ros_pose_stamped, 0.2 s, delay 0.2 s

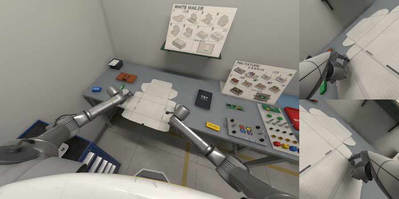R 608 -127 809, 1 -5 -100, 99 -11 1, 0, tips 27 86 102, 31 119 131, 5 44 71, -10 41 64. L 693 312 810, 2 5 -100, -96 28 -1, 0, tips 27 -86 101, 31 -120 131, 6 -43 70, -11 -41 64. Base. Head 10 50. Camera 131 14 1547, 63 11 -77, 17 -99 0
right_pose: {position: {x: 0.6079, y: -0.1269, z: 0.8089}, orientation: {x: 0.746, y: 0.665, z: -0.016, w: 0.023}}
right_gripper: {position: 0.0000}
right_thumb: {thumb_x: 0.0273, thumb_y: 0.0857, thumb_z: 0.1020}
right_index: {index_x: 0.0313, index_y: 0.1188, index_z: 0.1311}
right_middle: {middle_x: 0.0054, middle_y: 0.0438, middle_z: 0.0705}
right_ring: {ring_x: -0.0105, ring_y: 0.0406, ring_z: 0.0637}
left_pose: {position: {x: 0.6930, y: 0.3119, z: 0.8102}, orientation: {x: -0.601, y: 0.799, z: 0.013, w: 0.024}}
left_gripper: {position: 0.0000}
left_thumb: {thumb_x: 0.0273, thumb_y: -0.0856, thumb_z: 0.1014}
left_index: {index_x: 0.0313, index_y: -0.1195, index_z: 0.1308}
left_middle: {middle_x: 0.0056, middle_y: -0.0433, middle_z: 0.0702}
left_ring: {ring_x: -0.0107, ring_y: -0.0406, ring_z: 0.0637}
base: {forward: 0.0000, left: 0.0000, turn_left: 0.000}
head: {pan: 0.169, tilt: 0.880}

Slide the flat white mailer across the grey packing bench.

right_pose: {position: {x: 0.5876, y: -0.1236, z: 0.8077}, orientation: {x: 0.745, y: 0.667, z: -0.021, w: 0.020}}
right_thumb: {thumb_x: 0.0271, thumb_y: 0.0856, thumb_z: 0.1021}
right_index: {index_x: 0.0319, index_y: 0.1138, index_z: 0.1328}
right_middle: {middle_x: 0.0055, middle_y: 0.0436, middle_z: 0.0695}
right_ring: {ring_x: -0.0104, ring_y: 0.0406, ring_z: 0.0636}
left_pose: {position: {x: 0.6726, y: 0.3152, z: 0.8088}, orientation: {x: -0.601, y: 0.799, z: 0.015, w: 0.020}}
left_thumb: {thumb_x: 0.0271, thumb_y: -0.0853, thumb_z: 0.1016}
left_index: {index_x: 0.0316, index_y: -0.1143, index_z: 0.1326}
left_middle: {middle_x: 0.0061, middle_y: -0.0430, middle_z: 0.0691}
left_ring: {ring_x: -0.0107, ring_y: -0.0407, ring_z: 0.0636}
head: {pan: 0.171, tilt: 0.879}
